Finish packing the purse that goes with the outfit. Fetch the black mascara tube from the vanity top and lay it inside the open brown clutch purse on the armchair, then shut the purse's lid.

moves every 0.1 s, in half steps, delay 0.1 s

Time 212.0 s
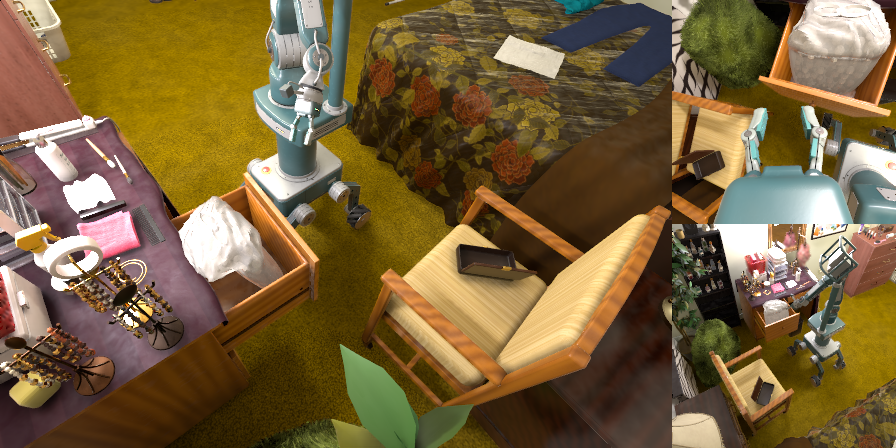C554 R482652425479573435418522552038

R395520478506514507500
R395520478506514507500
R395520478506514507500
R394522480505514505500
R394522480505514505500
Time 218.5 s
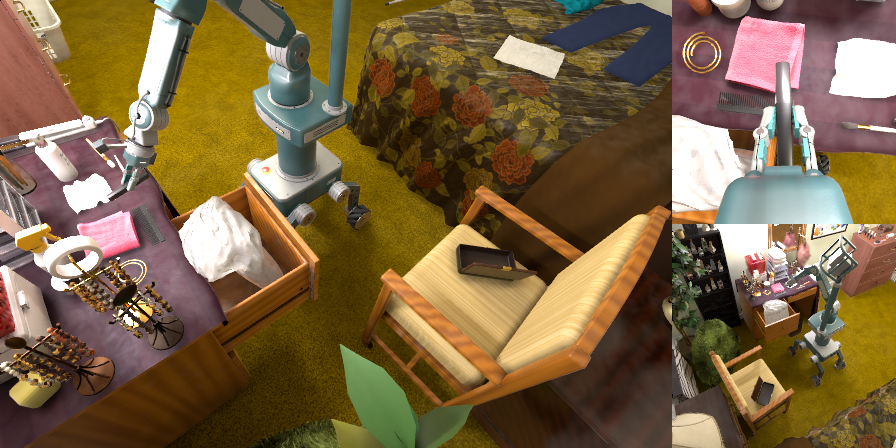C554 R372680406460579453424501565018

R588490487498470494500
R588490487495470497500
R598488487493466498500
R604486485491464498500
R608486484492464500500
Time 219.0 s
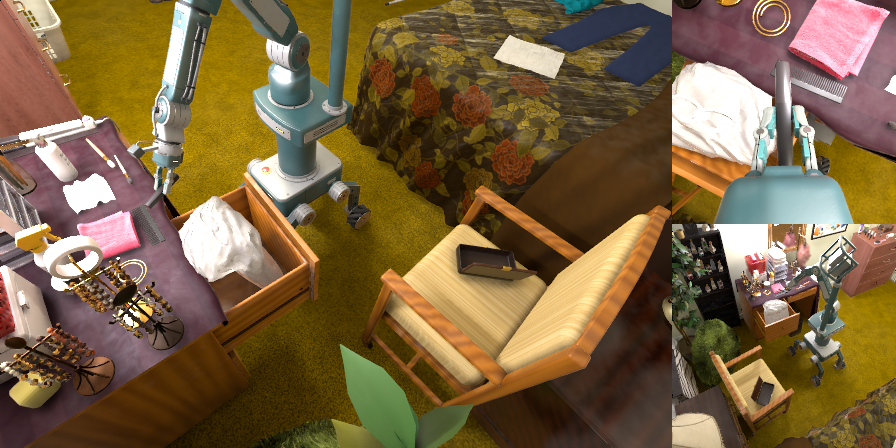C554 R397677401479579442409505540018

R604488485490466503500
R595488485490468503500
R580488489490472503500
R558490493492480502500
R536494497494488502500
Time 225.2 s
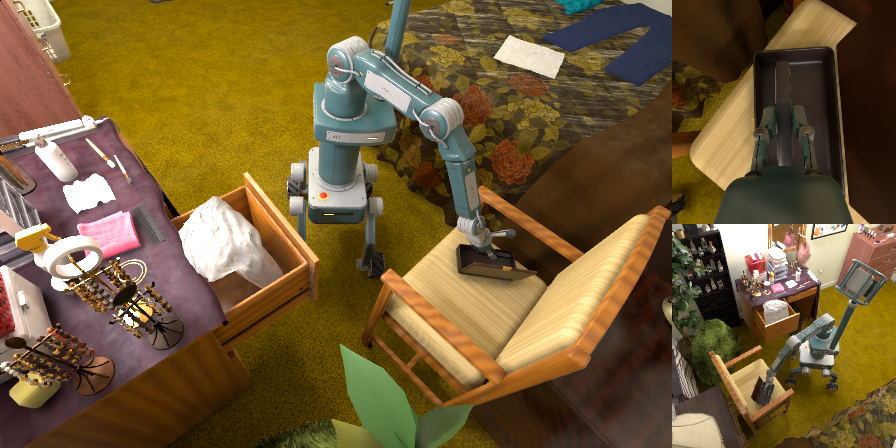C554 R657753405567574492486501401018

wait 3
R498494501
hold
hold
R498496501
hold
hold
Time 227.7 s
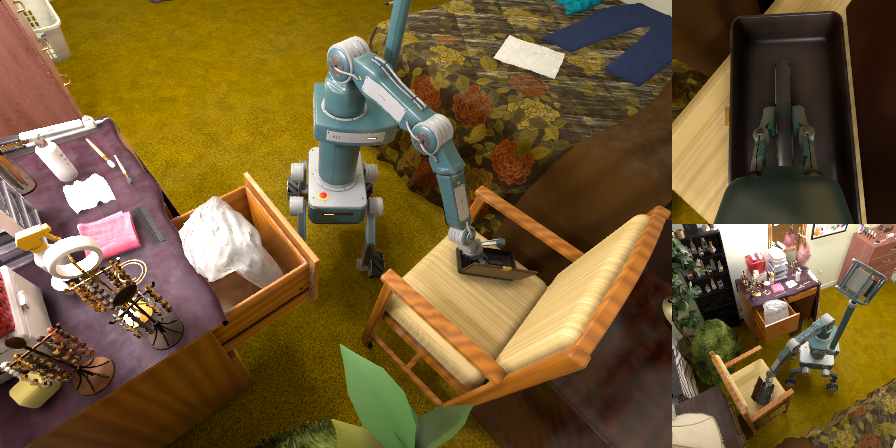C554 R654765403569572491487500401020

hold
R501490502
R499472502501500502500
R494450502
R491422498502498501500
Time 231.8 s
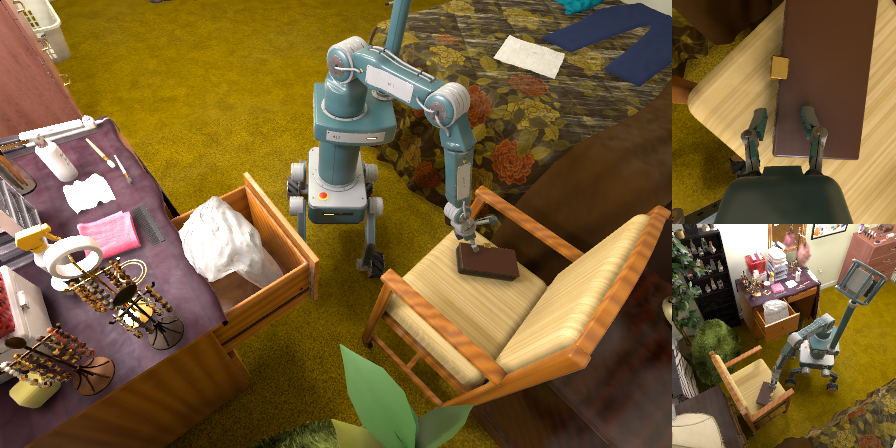C554 R643755415558581489500486401038

R497506503
hold
hold
R495488505502500499531
R493466504
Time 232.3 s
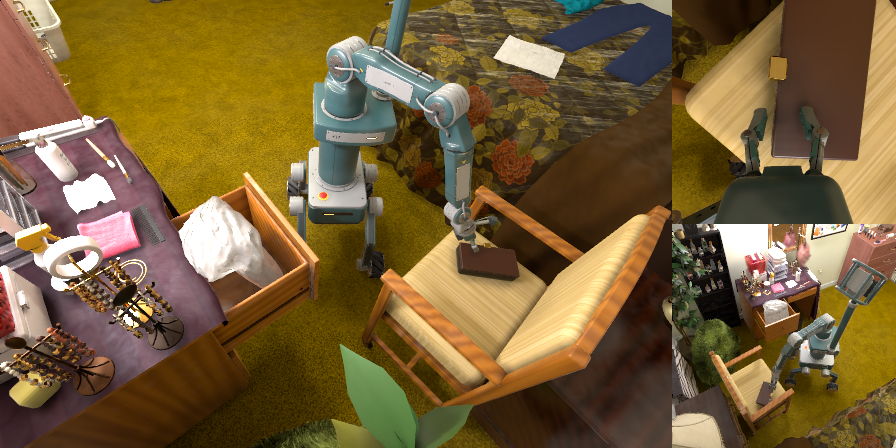C554 R643755414558581488500486401038

R489436497500502500500
R480420493498504501500
R468414488500506500500
R458414482500508500500
R456420481500508500500
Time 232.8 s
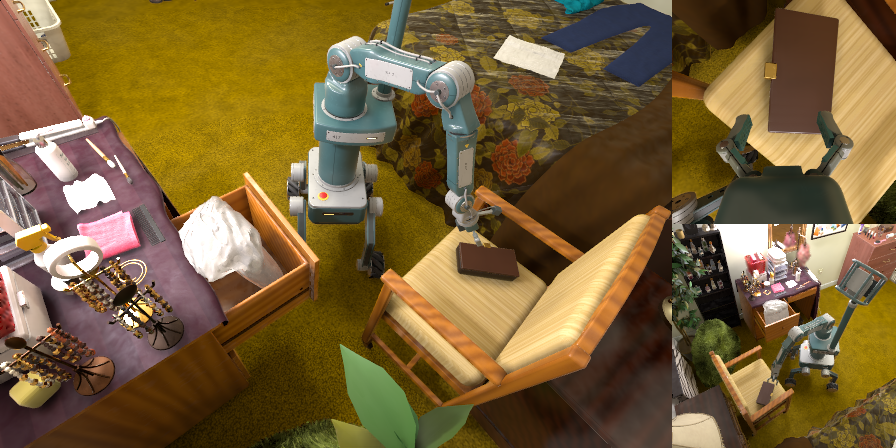C554 R638738413558581486497486401070

R459430484500508500500
R468448488500506500500
R480464493
R491482496
R496492499499502498500
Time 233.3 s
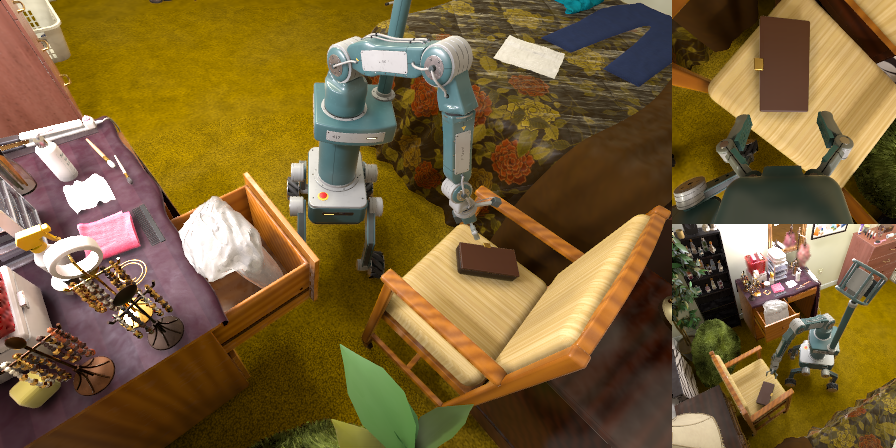C554 R630724409557581483492485401070

hold
hold
hold
hold
hold
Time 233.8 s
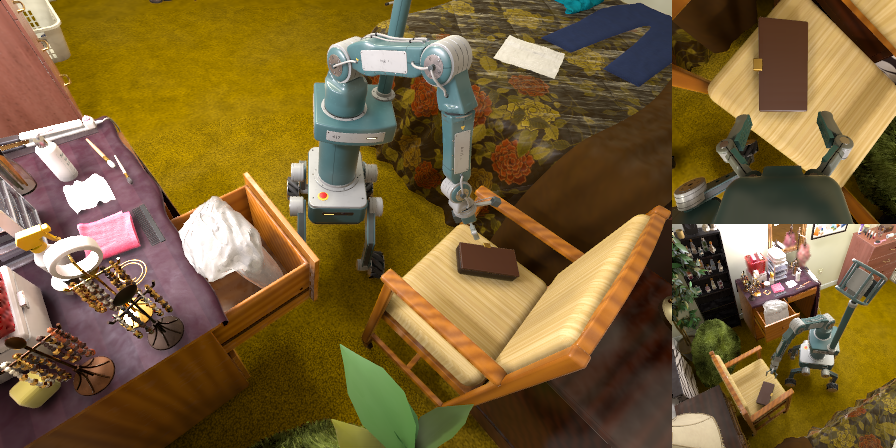C554 R629724409557580483491485402070

hold
hold
hold
hold
hold
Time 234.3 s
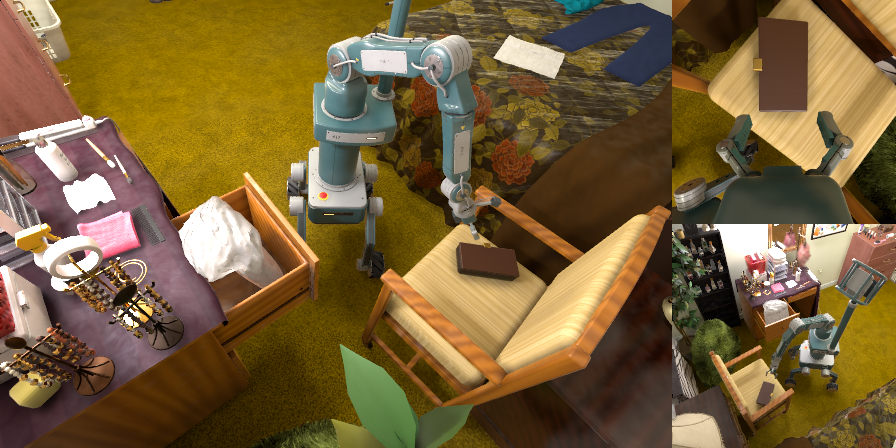C554 R629724409557580483491485402070

done
